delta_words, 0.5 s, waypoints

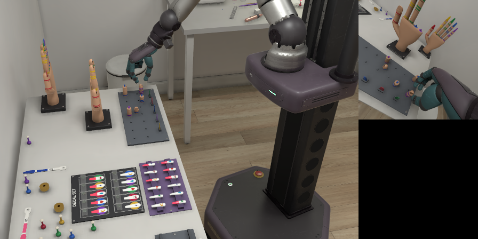R -130 797 1364, 0 100 0, -98 0 -21, 19, tips 15 30 124, 24 64 126, 6 63 125, -10 40 66, -21 39 59. Base. Camera 1629, 1 58 81, 100 -1 0

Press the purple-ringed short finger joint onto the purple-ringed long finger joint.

R left 1 down 15 near 1 ccw 1 open 1t499500500i500500500m500500500r500500500l500500499
